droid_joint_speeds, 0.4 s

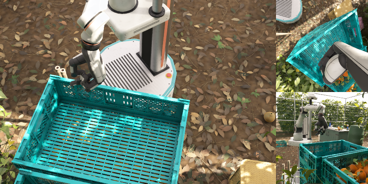R joints -52 29 64 -33 82 -121, 559 490 301, 75 -18 -63, -49 48 -72, 0, tips 30 62 114, 25 67 176, 9 62 106, -14 57 94, -31 55 85. Torso joints 525. Camera 724 1199 1317, -29 -45 -84, -85 53 0

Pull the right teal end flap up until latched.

[-0.01, -0.01, -0.02, -0.02, 0.04, 0.01, 1.00, 0.000, 0.000, 0.000, 0.000, 0.000, 0.000, 0.000, 0.000, 0.000, 0.000, 0.000, 0.000, 0.000, 0.000, 0.000, 0.000]
